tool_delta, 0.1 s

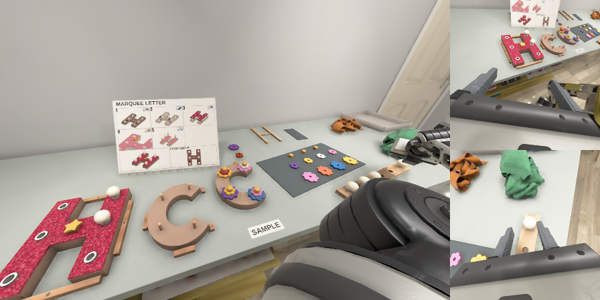R 698 330 481, 54 65 54, 70 0 -71, 48. L -449 183 -96, 23 56 80, 96 0 -28, 110. Base. Head -44 32. Camera 405, 0 52 85, 100 0 0

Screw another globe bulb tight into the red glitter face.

R502506505500502500500 L500500500 B500500500 E499500
